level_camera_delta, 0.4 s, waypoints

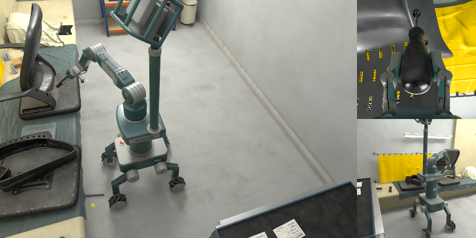R -773 1235 1386, -76 59 -26, 28 -6 -96, 31. Base. Camera 1569, 7 75 65, 100 -9 0

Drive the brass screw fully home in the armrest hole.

R500499499503498501469 B500500500
